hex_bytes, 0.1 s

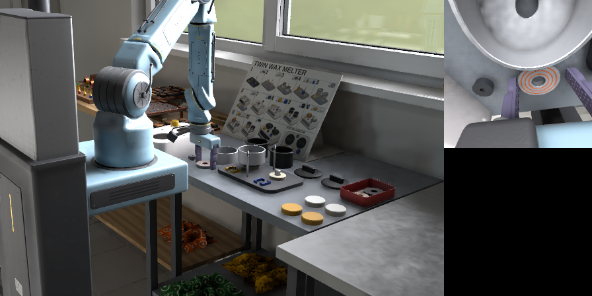R -58 541 1640, 0 100 0, 62 0 -78, 62. Base. Camera 556, 1 29 96, 100 -2 0

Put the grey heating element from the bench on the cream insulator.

7FE805802800800800223800800800
